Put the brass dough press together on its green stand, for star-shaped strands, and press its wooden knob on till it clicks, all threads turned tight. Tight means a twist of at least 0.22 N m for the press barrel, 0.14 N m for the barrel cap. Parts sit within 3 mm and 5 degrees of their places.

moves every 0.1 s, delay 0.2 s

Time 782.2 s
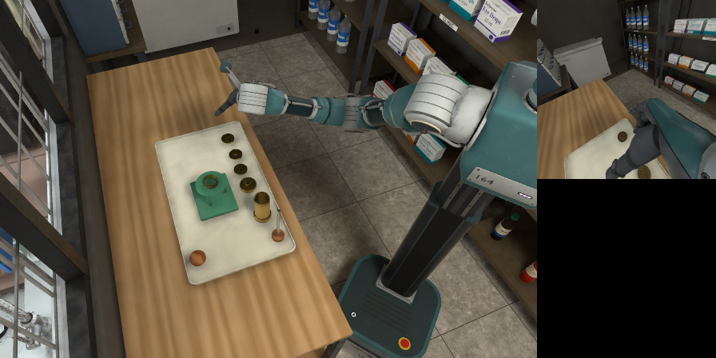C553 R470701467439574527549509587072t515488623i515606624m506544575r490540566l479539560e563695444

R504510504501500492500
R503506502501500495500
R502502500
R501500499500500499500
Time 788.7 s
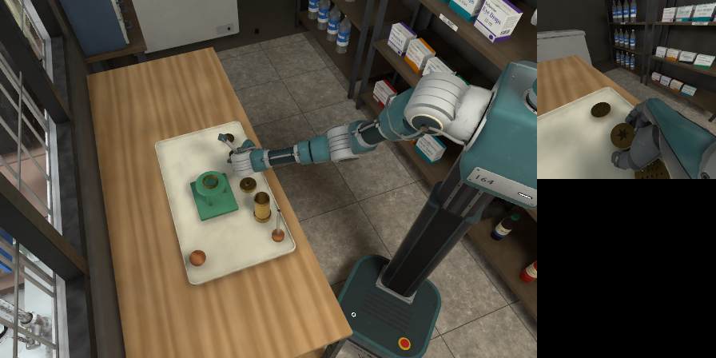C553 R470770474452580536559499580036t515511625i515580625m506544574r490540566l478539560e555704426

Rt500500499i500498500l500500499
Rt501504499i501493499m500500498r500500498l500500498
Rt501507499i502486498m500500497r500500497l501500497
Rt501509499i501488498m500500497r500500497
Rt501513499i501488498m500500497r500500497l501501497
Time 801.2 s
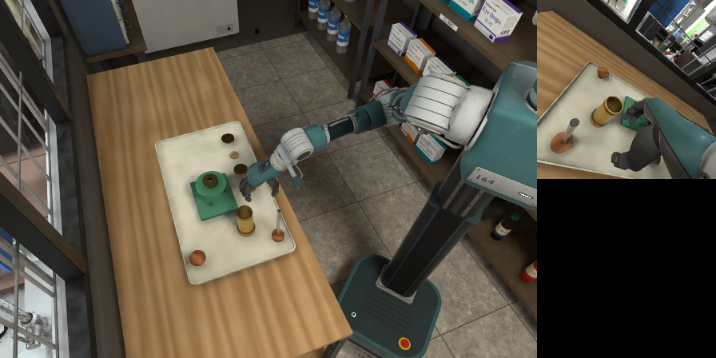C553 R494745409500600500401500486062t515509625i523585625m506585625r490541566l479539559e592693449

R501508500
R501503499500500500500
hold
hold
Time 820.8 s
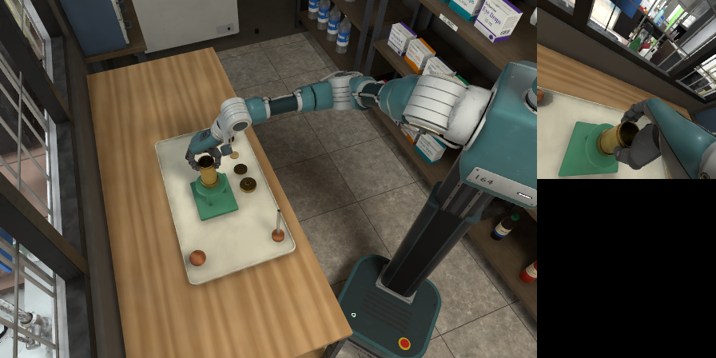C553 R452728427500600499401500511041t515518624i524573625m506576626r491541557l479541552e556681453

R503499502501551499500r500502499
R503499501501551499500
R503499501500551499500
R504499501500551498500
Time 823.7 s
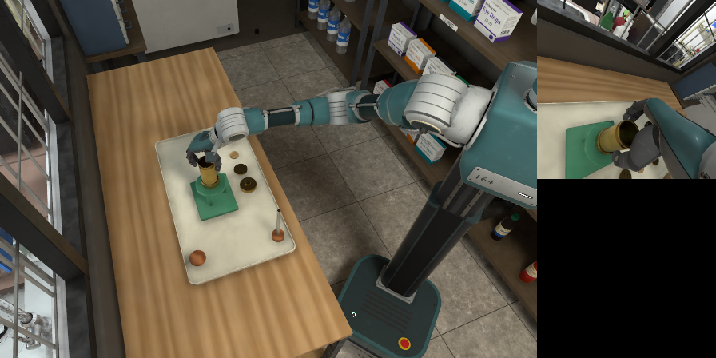C553 R452728427502600501407502537058t515511624i524583625m506583625r490540565l478540558e554687447

R501499500499451501500
R501499499498451501500
R501499499498452500500
R501499499499457500500
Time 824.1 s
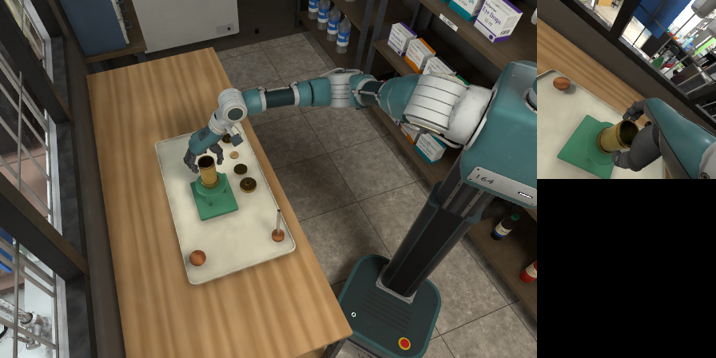C553 R453728428502600501408502461058t515511624i524583625m506583625r490540566l479539560e554678455

R501499499499465500500
R501499499499476500500t500505500i500494500m500495500
R501499499499488500500t500511500i500489500m500489500
Rt500512500i500488500m500488500
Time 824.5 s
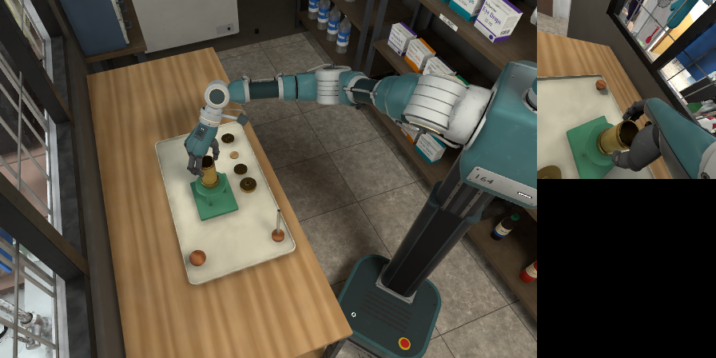C553 R453728428501600500445501417058t515511624i524583625m506583625r490540566l479539560e545674452

Rt500502500i500499500m500499500
Rt501511498i499498499m500496498r500500499l500500498
Rt502522495i499493498m500491496r500500497
Rt502528493i499488498m500487496l501500497
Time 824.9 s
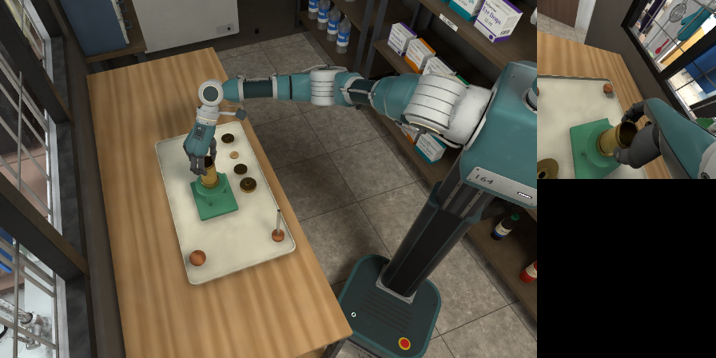C553 R453728428501600499454500411045t515516625i524575625m506577626r490540566l479539560e542673451

Rt502526493r500500497
R501499498501505500500t502528493i499486498m499484496r500500497l501500497
R501499498501516500500r500500497
R501499499501529500500r500500497l500500498
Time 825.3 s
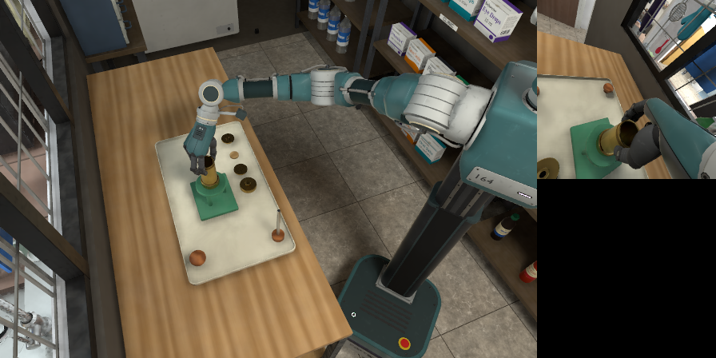C553 R453728428501600500454500411042t515519624i524575625m506576625r490540562l479539556e542673451

R501500500501540500500t502527493i498489498m500487496r500500497l500500498
R500500500501547500500t501520495i498492498m500489497l500500498
R500500499501550500500t501522495i498490498r500501498l500501498
R500500500501551500500t502525494i498488498m500486496
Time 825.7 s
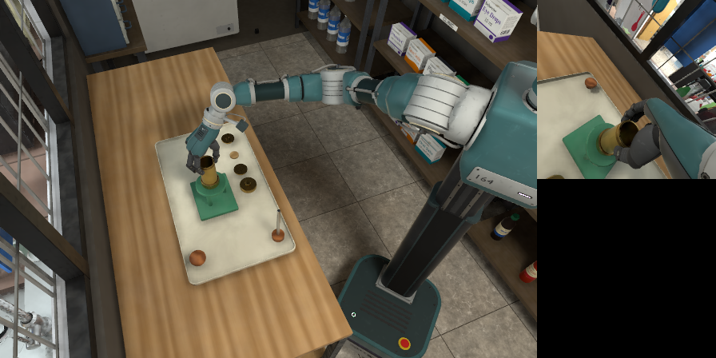C553 R453728427502600500421502439042t515519624i524574625m506576625r491540559l479539553e549675454

R500499500500551501500t502528492i499486497m500485495l500501499
R500499500501551500500r499501499l500501499
R500499500501551500500
R500499501501551500500r499501499l500501499
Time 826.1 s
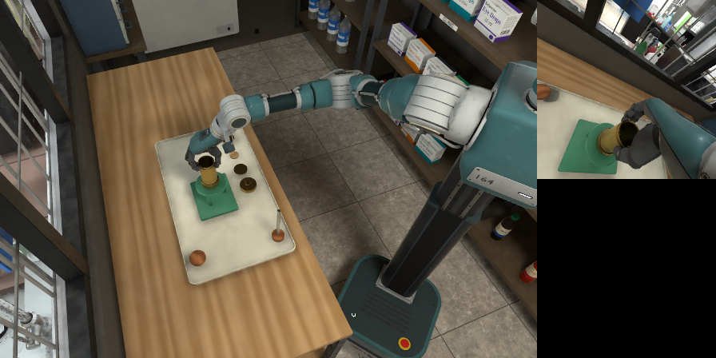C553 R452728427501600499400501503042t516519624i524574625m506576625r491541557l479541552e555679454

R500499501501551500500
R500499501501551500500
R501499501501551500500r500502499
R501499502501550499500t500522495i498490498m500489497
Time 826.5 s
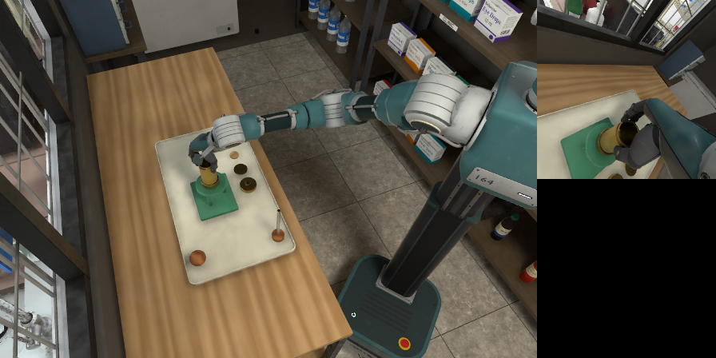C553 R452728427501600500426501567041t516519624i525574625m506576625r490542556l478542551e549688444

R502499502500550499500t500520496i498491499
R502499501500550499500
R503499501501549499500
R503499500501534499500
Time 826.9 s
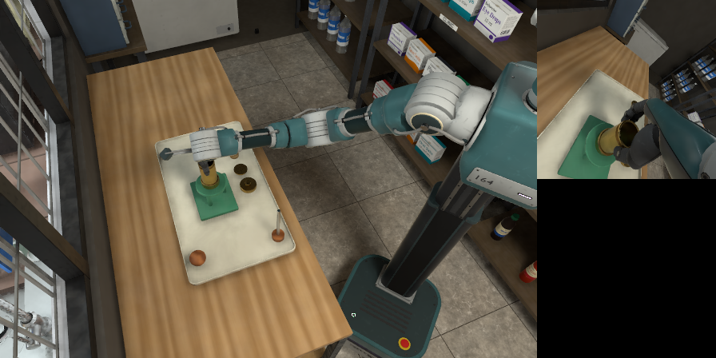C553 R451728428500600500487500599042t515518624i524574625m507576625r490543556l478542551e536691429

R503499500500516500500
R503499500500503500500t501524495i498490498m499488497
Rt502527493i498488497m499487496
Rt502530492i498487497m499486496
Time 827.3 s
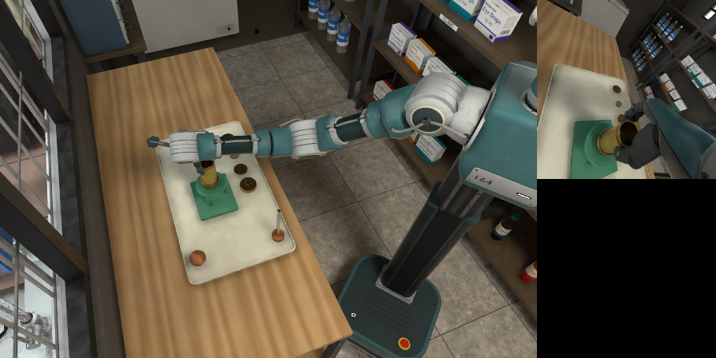C553 R451728428501600500527500596042t515518624i524574625m507576625r490543556l478542551e527689417

hold
Rt501521495i499491498m500490497
Rt500506499i500497499m500497499
Rt500499500i500501500m500501500
R503500500499498500500t500498500m500501500
R502500500499496500500t499498500i499502500m500502500
R502500500500491501500t499498500i500502500m500502500
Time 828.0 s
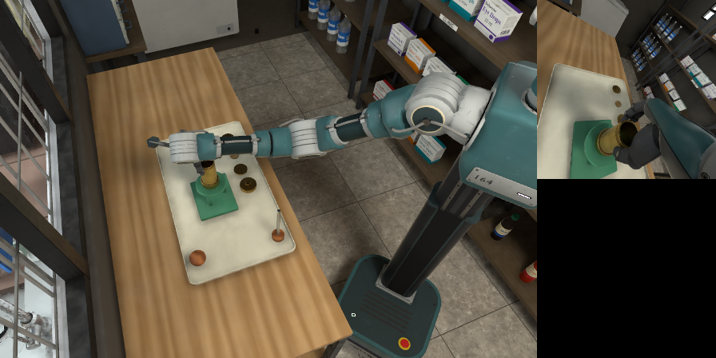C553 R451728428501600501527499596044t516517624i525575625m506577625r490543556l478542551e527689417

R501499500500483501500t499494500i500506500m500506500r500499502l500499501
R501499500499469501500i500506500m500504500r500498504l500498504
R501499500499457501500t500497500m500503500r500497505l500499503
R502500500500451501500r500499506l501499505
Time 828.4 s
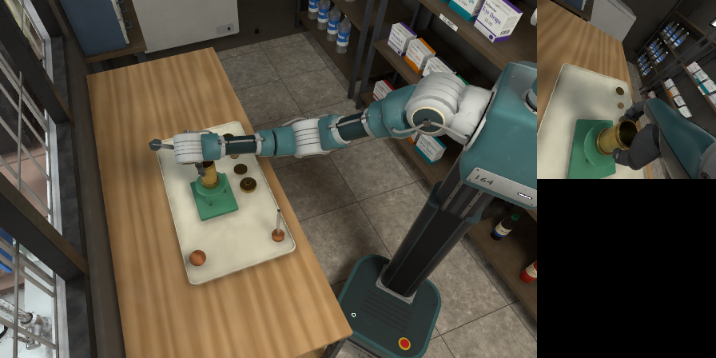C553 R452728428501600500515500599051t515514624i524579625m506580625r490543556l478542551e529691419

R502499500500450501500
R501499500500450501500r500501504l500500503
R501499499500450501500r500500502l500500502
R502499499500450501500r500500502l500500502
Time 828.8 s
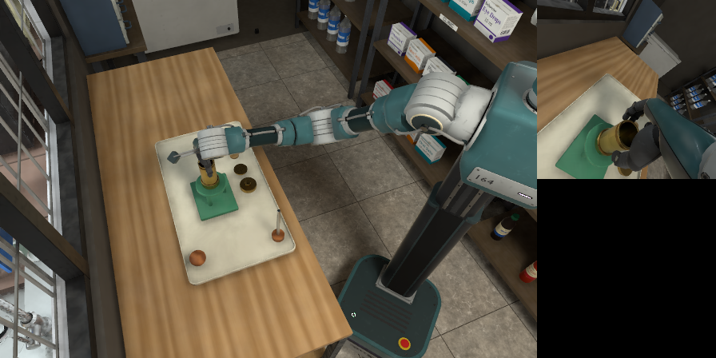C553 R452728428501600500453500588058t515511624i524583625m506583625r490541563l479540556e542692433

R502499499499449501500r500499501
R502499500499449501500r500499501
R501499500499450501500
R501499499499450501500l501499501
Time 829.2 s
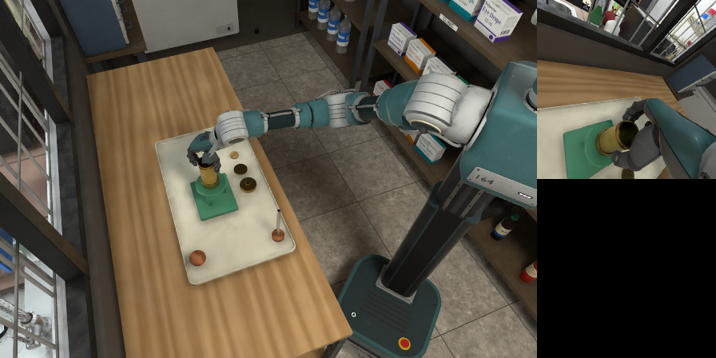C553 R452728427501600500407501537058t515511624i524583625m506583625r490541565l478540559e554688446

R501499499499450500500
R501499500499450500500
R501499500499451501500
R501499499499453501500
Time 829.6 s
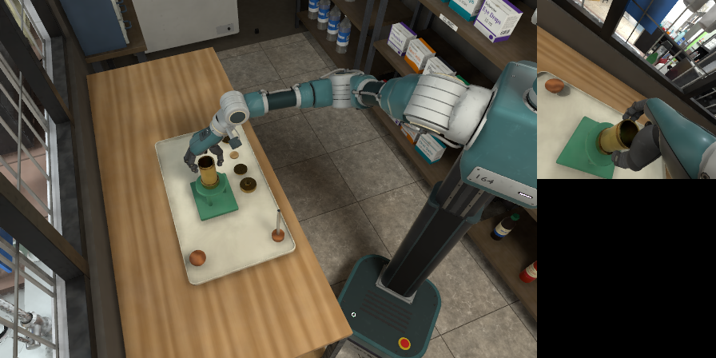C553 R452728428501600500403501477058t515511624i524583625m506583625r490540566l479539560e555678455

R501499498499461501500
R501499498499470500500t500502500i500497500m500498500
R502499499500482500500t500508500i500492500m500492500
Rt500512500i500488500m500488500
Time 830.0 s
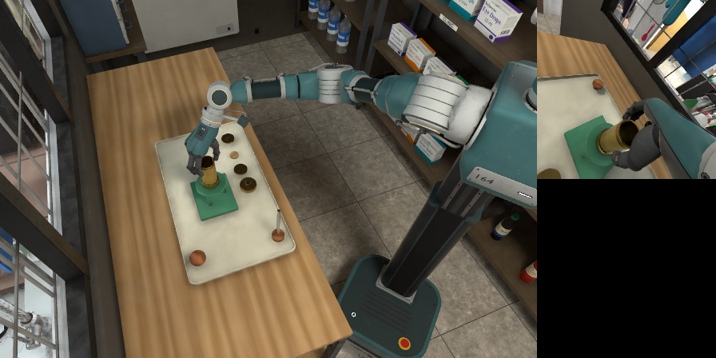C553 R452728428500600500441500419058t515511624i524583625m506583625r490540566l479539560e546674453

Rt500511500i500489500m500489500
Rt500505499i499499500m500498499l500500499
Rt501516497i499496499m500493497r500500497l500500498
Rt502527493i498491497m499488495l501500497
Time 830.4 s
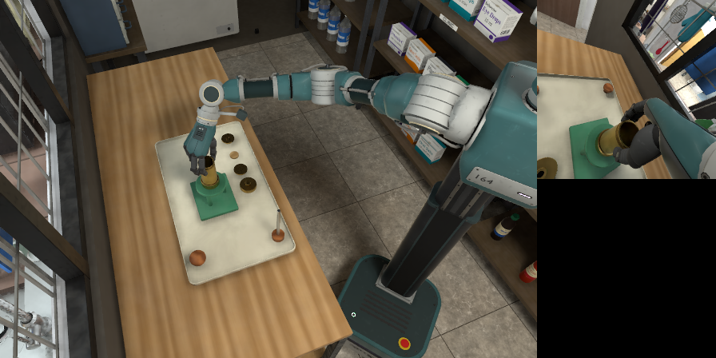C553 R452728428500600500455500411044t515516625i524574626m506576626r490540566l479539560e542673451

Rt502527493i499489497r500500497
R501499499500501500500t502529492i499485497m500483495r500500497l501501497
R501499499500510500500r500500497
R501499499500522500500r500500497l500500498
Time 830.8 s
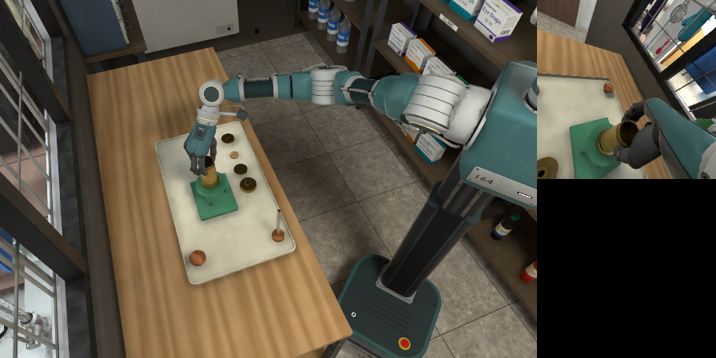C553 R453728428500600500455500411042t515519624i524575625m506577625r490540563l479539557e542673451

R501499499500535500500r500500497l500500498
R500500499500545500500t502522495i498490498m499487497l500500498
R500499499500550500500t503523495i498489498r500501497l500501498
R500499499500551500500t502522495i498490498l500501498
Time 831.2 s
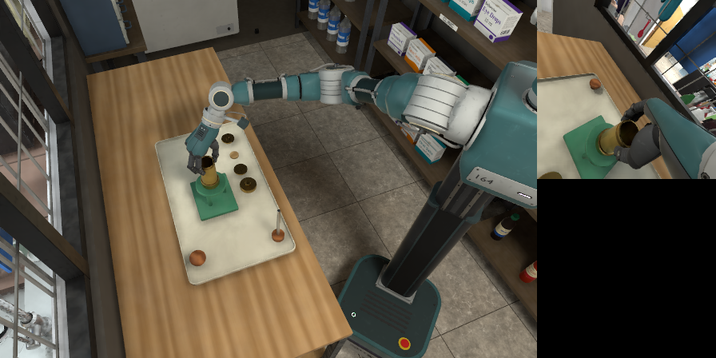C553 R452728428500600500427500431042t515519624i525574625m507576625r490540559l479539554e548674454

R500500500500550500500t502525494i498487498m500485496
R499499500500551500500t502528492i498486497m500484495r500501499l500501499
R499499500500551500500
R499499500500551500500r499502499l500501499
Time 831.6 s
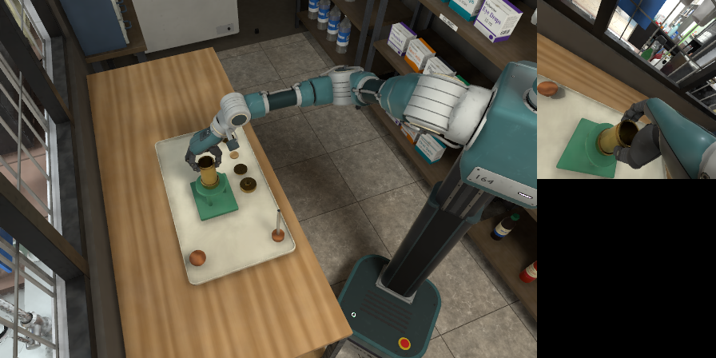C553 R452728427500600499400500494042t516519624i524574625m506576625r490541557l479541552e556677456

R499499501500551500500t502529492
R499499501500551499500
R500499501501551499500
R500499501501551499500
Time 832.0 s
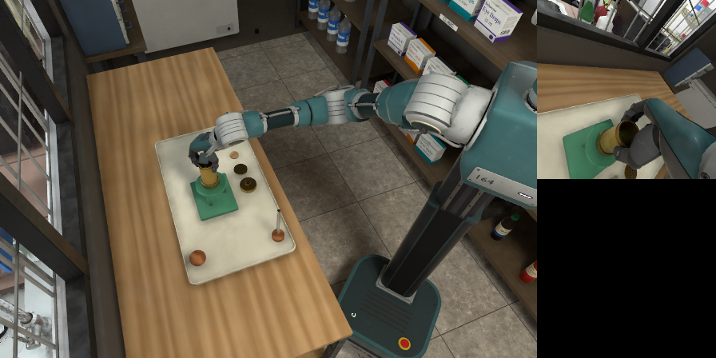C553 R452728427500600499415500552042t516518624i524574625m507576625r490542556l478542551e551687446

R500499501500551499500
R501499502500550499500
R501499502500550499500
R501499501500546499500
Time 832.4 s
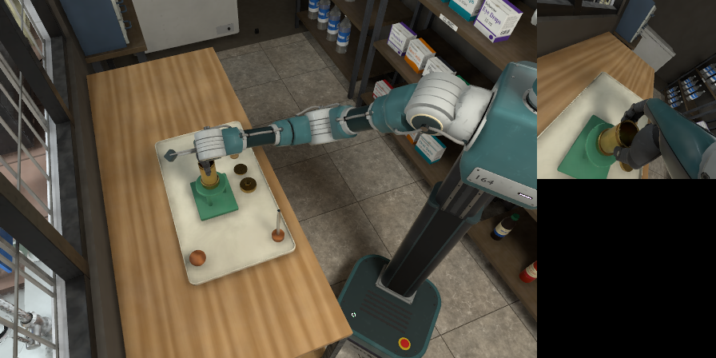C553 R451728428500600499470501595042t515518624i524573625m506576625r490542556l478542551e539691431

R502499500500529499500
hold
hold
R502499501499500500500t503521495i498491498m500489497r500501500
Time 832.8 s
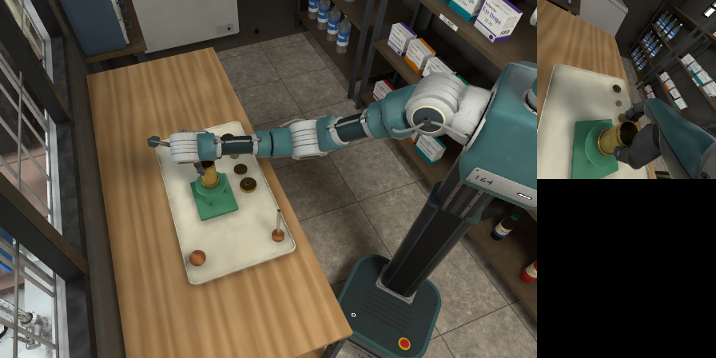C553 R451728428500600500529500596042t515518624i524573625m506576625r490542556l478542551e527690417

Rt501510499i499496500m500495499
R502499500500499500500t499500500i501500500m500500501r500499500
Rt499499500i500501500m500501500r500499500
Rt500499500i500501500m500502500
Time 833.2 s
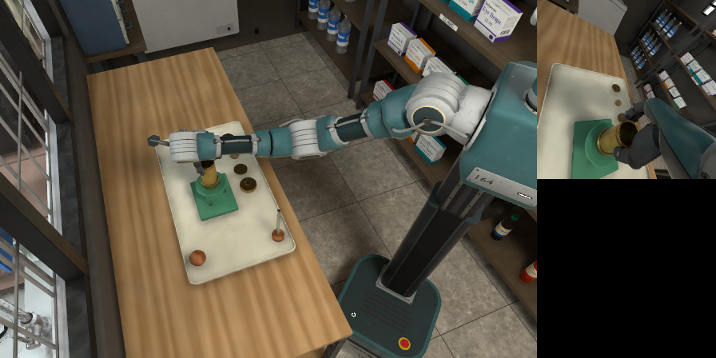C553 R451728428500600500529500596043t515517625i524574625m506576625r490543556l478542551e527689417

R501500500499495500500t500499500i500502500
R501500500499488500500t500497500i500503500m500503500
R501499501500476501500t500493500i499508500m500508500r500499502l500500503
R502499500500462501500t500495500i499506500m500507500r500499506l500499503
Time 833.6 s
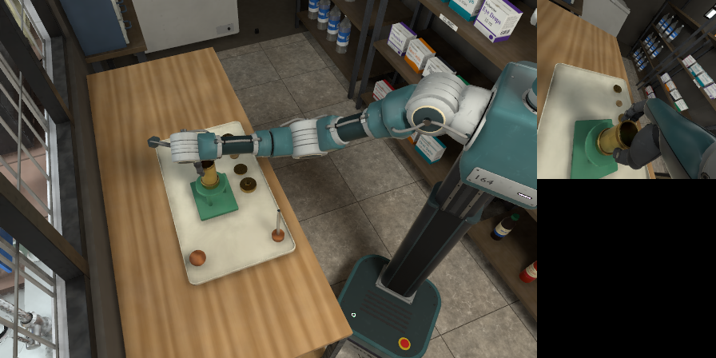C553 R451728428501600499524501597047t515515625i525576625m506579626r490542556l478542551e527690417

R502499500500453501500m500502500r500499505l501498506
R502499500500450501500l501499503
R502498500500450501500t500501500r500500502
R502499499500449501500r500500502l500500502
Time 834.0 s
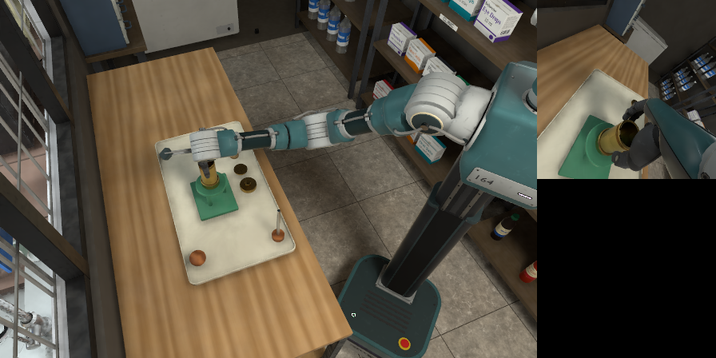C553 R451728428500600499471501596059t515510625i524583625m506585626r490541561l478540555e536692427

R501499499500449501500r500500502
R502499500500450501500r500500502
R502499500499450501500r500500502l500500502
R502500500499449501500r500500502
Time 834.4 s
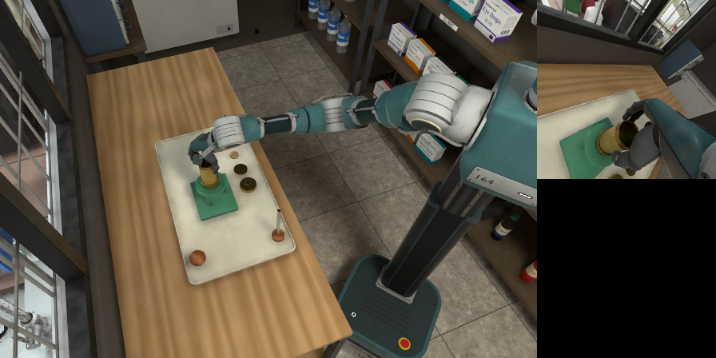C553 R452728428501600500416500554058t515511625i524583625m506583626r490541563l478540558e550691441

R501500499499449501500
R501499499500450501500l501499501
R501499500499450501500
R501499500499450500500
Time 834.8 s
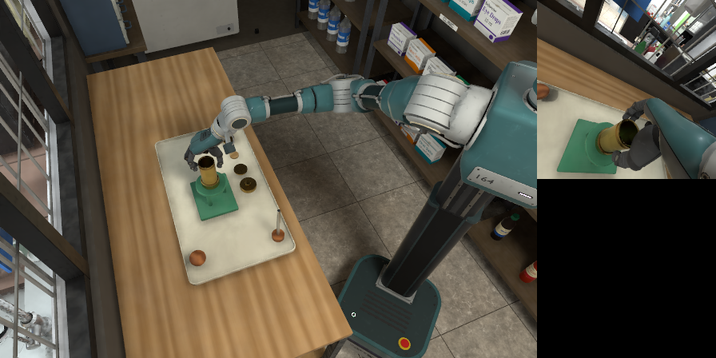C553 R452728428501600500401501487058t515511625i524583625m506583626r490541566l478540559e556682452

R501499500499451500500
R501499499499456501500
R501499498499465501500
R501499498500476500500t500504500i500495500m500494500
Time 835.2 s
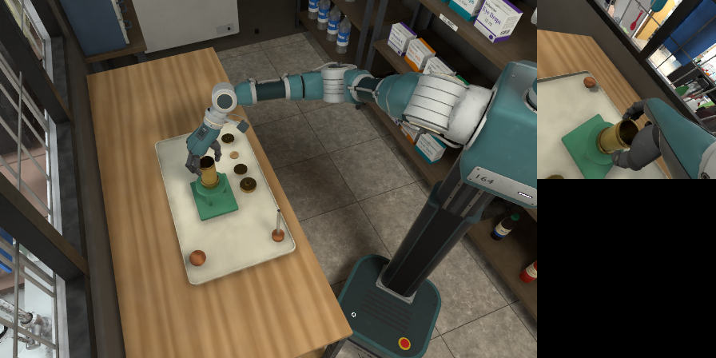C553 R453728428501600500431501428058t515511625i524583625m506583626r490541566l479539560e550674455

R501499499500488500500t500510500i500489500m500489500
Rt500511500i500488500m500487500
Rt500510500i500495500m500494500
R502499500t500504499m500497498
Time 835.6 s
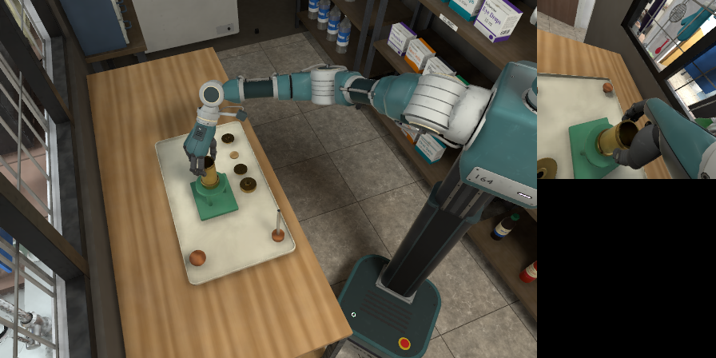C553 R452728428500600499454499411045t515516625i524576626m506576626r490541566l479539560e542673451

Rt501515497i499493499m500492497r500500498l500500498
Rt502525494i498487497m499486495r500500497
Rt502528493i498485497m499484495l501500497
R501499499500505500500t502529492i498483496m499482495r500500497
R501499499500515500500r500500497l501501497
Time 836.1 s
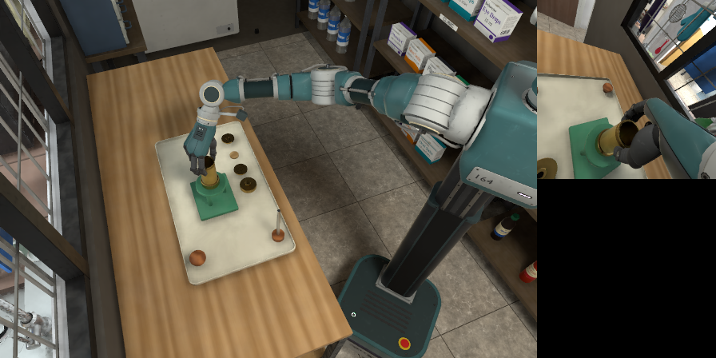C553 R452728428500600499454499411042t515518624i524575626m506576626r490541564l479539558e542673451

R501499500500528500500m500483495
R501499500501540500500r500500497l500500498
R501499500501548500500l500500498
R500499500500550500500
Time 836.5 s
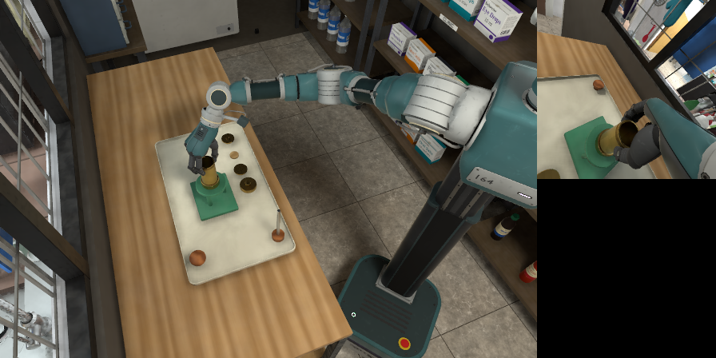C553 R452728428500600499433500426042t515518624i524574626m506575626r490541561l479540555e547674453

R500499500500551500500r500501498l500501498
R500499500500551500500
R500499500500551500500
R500499500500551500500r499501498l500501499
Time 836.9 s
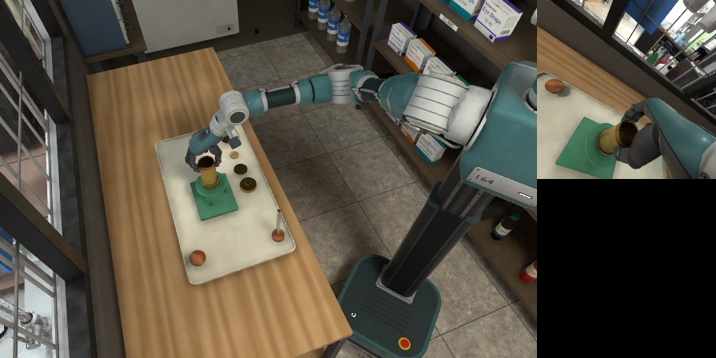C553 R452729428500600500401500486042t516518625i524574626m506575626r490541558l479540553e555676456

R500499501500551500500
R500499501500551499500
R500499501500551499500
R500499501500551499500
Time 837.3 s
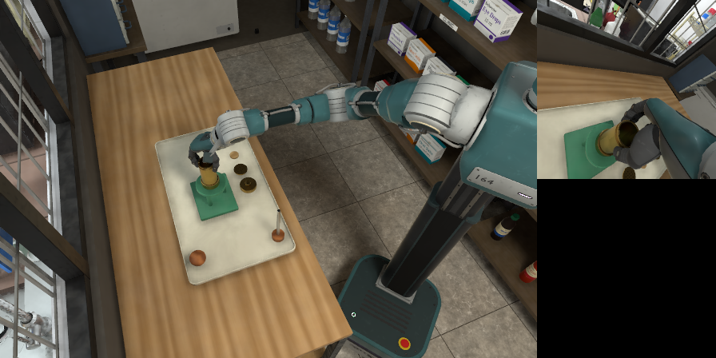C553 R452729428500600499415500553042t516518625i524574625m506574626r490542556l478541551e553686448

R501499501500550499500
R501499501500550499500
R501499500500550499500
R501499500500550499500t502531492i499486497m500485495r500501500
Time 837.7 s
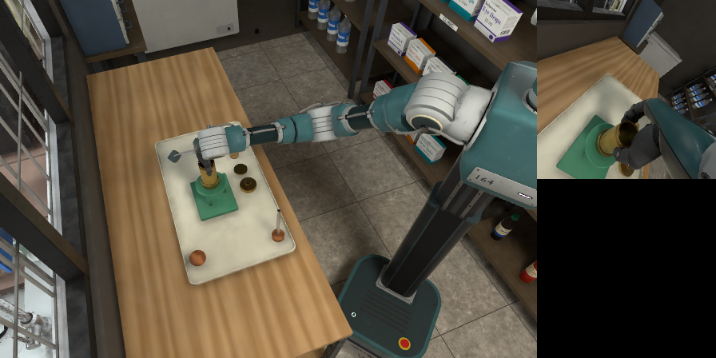C553 R451729428499600499470501595042t515517625i524573625m506574626r490542556l478541551e540691433

R502499500500540499500
R502499500500521499500
hold
hold
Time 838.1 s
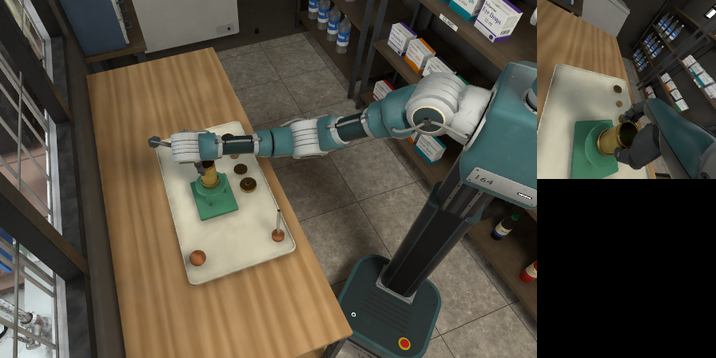C553 R451729429500600500526500596042t514517624i524573625m507574626r490542556l478541551e527690417

Rt503522496i498490498m499489497
Rt501507499i499497499m500497499
R501499499499499501500t500499500i500501500m500501500
Rt500499500i500501500m500501500
R502499500500497500500t500498500i500501500m500501500
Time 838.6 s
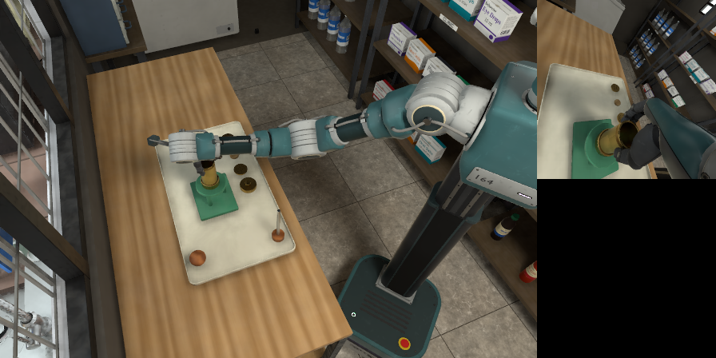C553 R451729429500600500531500595043t514516625i524573625m506575626r490543556l478541551e526689416

R502499500500491500500t500498500i500501500m500501500
R501499500500483500500t500495500i500506500m500505500r500499502l500499502
R501499500500470501500t501494500i500509500m500508500
R501499500500458501500t501497500i500507500m500506500r500498506l501498505
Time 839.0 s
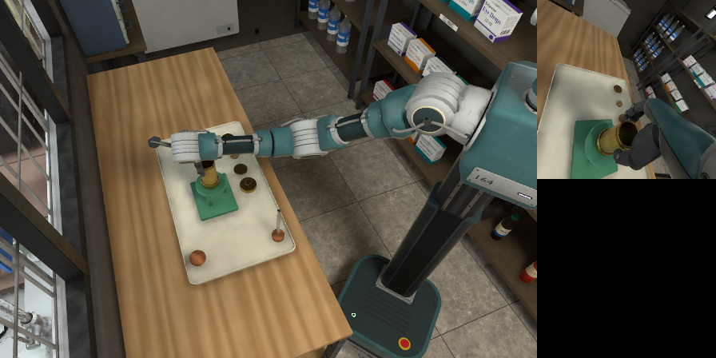C553 R451728428500600499523500597048t514514625i524576626m507578626r490543556l478541551e527690417

R502499500500451501500i499502500m500502500r500499504l501499503
R502499500500450501500
R502499500500450501500r500500502l500500502
R502499499500450501500r500500502
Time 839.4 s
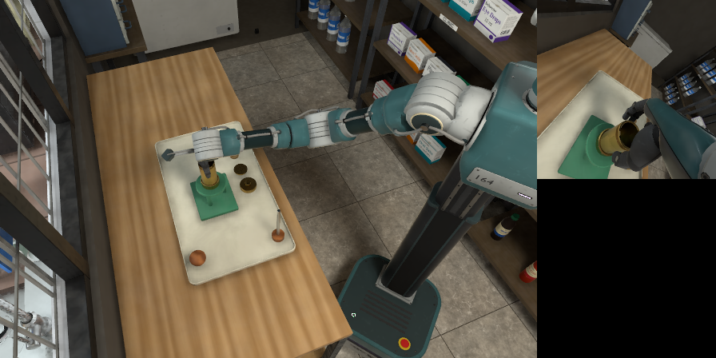C553 R451728428500600499466500594059t514510625i524584626m507584626r490541562l479539556e538692429

R502499499500450501500r500500502
R502499499500451501500r500500502l500500502
R502499500500454501500t500501500r500500502
R501499500500462501500r500500502
